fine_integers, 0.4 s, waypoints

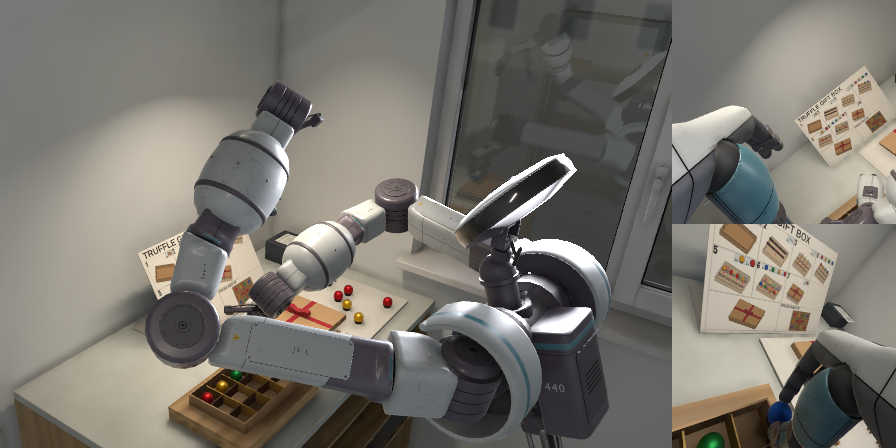R 688 86 977, 3 -3 -100, 77 -63 4, 13, tips 21 35 153, 24 81 155, 9 54 83. L 620 193 1435, 0 0 -100, -100 0 0, 119, tips 21 14 152, 30 -130 154, 6 -130 154. Base. Camera -295 1077 1971, 55 -72 -42, -77 -63 7
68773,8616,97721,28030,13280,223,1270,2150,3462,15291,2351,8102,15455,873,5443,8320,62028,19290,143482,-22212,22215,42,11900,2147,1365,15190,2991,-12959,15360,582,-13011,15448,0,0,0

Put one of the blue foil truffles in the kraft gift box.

68775,10191,97132,28021,13173,346,0,2222,3844,15223,2334,7850,15397,880,5440,8372,62014,19165,143491,-22206,22218,31,11900,2147,1365,15190,2991,-12959,15360,582,-13010,15449,3,-5,2
